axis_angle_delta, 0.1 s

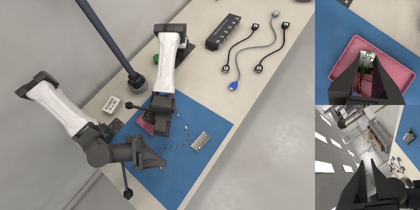R 374 -222 178, 69 70 -20, -36 10 -93, 15. L 159 -114 35, -41 -15 -90, -36 93 1, 29. Camera 453 -220 701, -38 25 -89, 76 63 -15

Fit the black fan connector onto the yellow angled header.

right rotation: 0.01 0.80 0.61 0.1
left position: 0.0 -0.2 -0.8; rotation: 0.89 0.45 0.04 0.2; gripper: 2.5
